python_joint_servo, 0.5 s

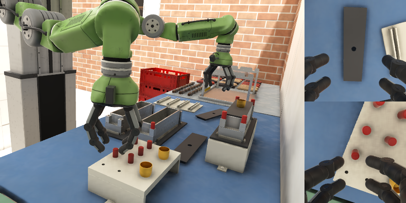R joints 12 -10 70 42 46 -128 8, 512 -288 99, 0 1 -100, 90 43 0, 28, tips 18 -22 146, 18 22 146, -18 22 146, -18 -22 147. L joints 20 11 65 25 44 -126 8, 562 376 142, 0 0 -100, -96 28 0, 71, tips 19 44 146, 18 -44 147, -18 -43 147, -18 44 146. Torso joints 817. Base. Camera 793 -649 325, -46 85 -27, 87 49 8
right.servo_j([0.211, -0.179, 1.222, 0.737, 0.801, -2.227, 0.140])
right.gripper.move(0.028)
right.move_thumb(0.018, -0.022, 0.146)
right.move_index(0.018, 0.022, 0.146)
right.move_middle(-0.018, 0.022, 0.146)
right.move_ring(-0.018, -0.022, 0.147)
left.servo_j([0.355, 0.198, 1.126, 0.439, 0.773, -2.197, 0.131])
left.gripper.move(0.071)
left.move_thumb(0.019, 0.044, 0.146)
left.move_index(0.018, -0.044, 0.147)
left.move_middle(-0.018, -0.043, 0.147)
left.move_ring(-0.018, 0.044, 0.146)
torso.move(0.817)
base.move(0.000, 0.000, 0.000)

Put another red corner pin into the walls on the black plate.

right.servo_j([0.204, -0.172, 1.167, 0.747, 0.759, -2.165, 0.100])
right.gripper.move(0.009)
right.move_thumb(0.018, -0.011, 0.146)
right.move_index(0.018, 0.011, 0.146)
right.move_middle(-0.018, 0.011, 0.146)
right.move_ring(-0.018, -0.011, 0.146)
left.servo_j([0.355, 0.199, 1.124, 0.438, 0.773, -2.197, 0.131])
left.gripper.move(0.072)
left.move_middle(-0.018, -0.044, 0.147)
